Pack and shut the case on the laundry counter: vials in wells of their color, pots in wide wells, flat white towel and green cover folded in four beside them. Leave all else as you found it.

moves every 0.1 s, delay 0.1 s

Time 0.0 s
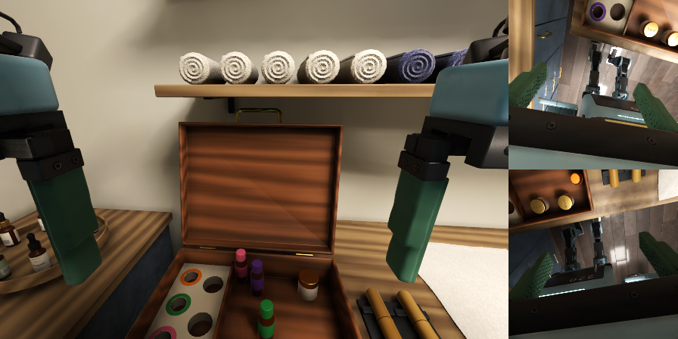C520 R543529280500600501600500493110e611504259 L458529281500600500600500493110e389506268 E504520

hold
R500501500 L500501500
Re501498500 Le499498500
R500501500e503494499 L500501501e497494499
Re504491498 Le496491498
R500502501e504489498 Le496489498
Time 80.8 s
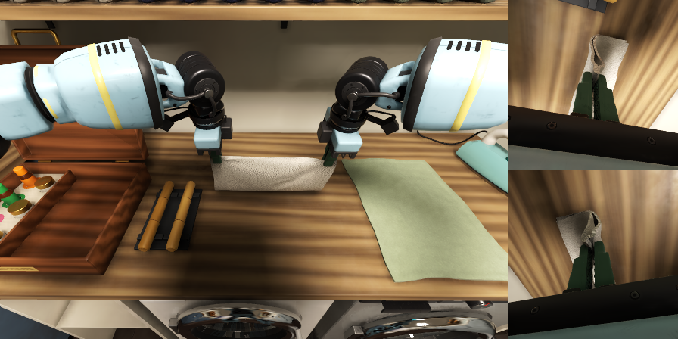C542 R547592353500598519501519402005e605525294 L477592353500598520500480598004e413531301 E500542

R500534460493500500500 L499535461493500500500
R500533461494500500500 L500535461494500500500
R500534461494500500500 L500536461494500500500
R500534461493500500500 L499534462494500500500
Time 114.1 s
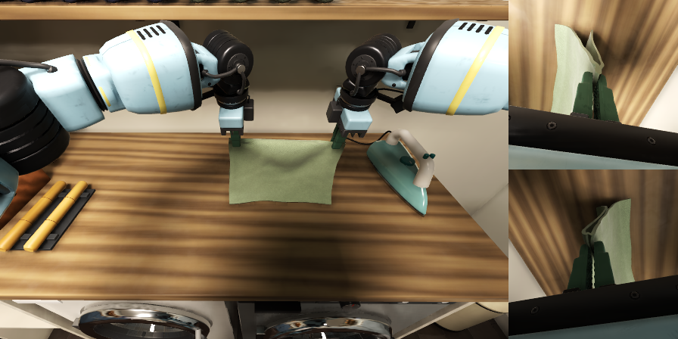C542 R551578369500597526500526403005e599524296 L486578369500597526500474597005e428529303 E500542

R488512485502499500500 L487512484
R495526470498499500500 L494526470498500500500
R499531464495500500500e516506493 L498530465495500500500
R500534462493500501500e515508494 L499533463493500500500
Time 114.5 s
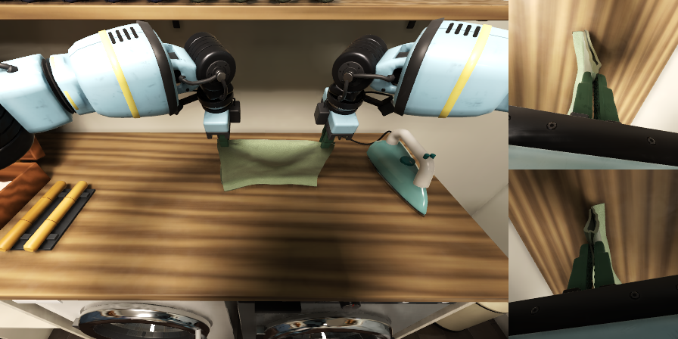C542 R546584361501596527501527404005e604525295 L481584361500596528500472596005e418531302 E500542

R500534462493500500500e513509495 L499534462493499500500
R500535461493500500500e512511496 L500535462493499500500
R500532461494500500500e511510496 L500533462493500500500
R500533461493500500500e510512496 L500534462493500500500e492512499
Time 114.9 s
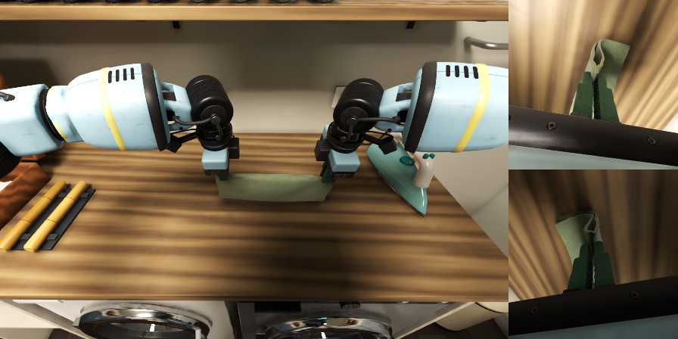C542 R546600343500598517500517402005e609529293 L481600343500599517499483599005e413537301 E500542

R501533461493500500500e509513497 L500534462493500500500
R500533462493499500500e507513498 L500533462493500500500
R500534461492499500500e506514499 L499534462493500500500
R500533461492500500500 L499533462493500500500
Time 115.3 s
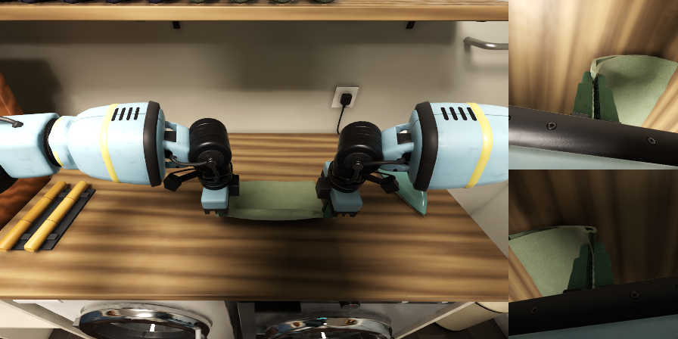C542 R546615326500600508501508400005e612535292 L481615326500600508499492600005e410543301 E500542

R500531463493500500500 L500532463493500500500
R501525468495500500500 L500525468495500500500
R501517475497500500500 L500517475497500500500
R500509485498500500500 L500509487
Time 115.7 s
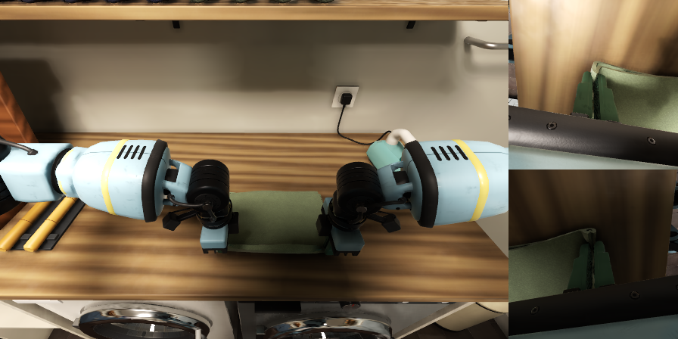C542 R546624314500600502501502400005e614540291 L482625314500600501499499600005e409549300 E500542

L499506494
hold
hold
R500500501500500500500 L500500501500500500500
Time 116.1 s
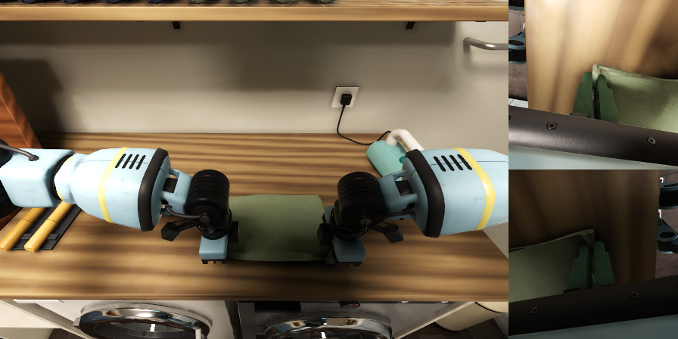C542 R546625312500600502501502400005e615541291 L482625312500600502499498600005e409550301 E500542

hold
hold
L500501500
R500502500
R500500500 L500500500500500500500
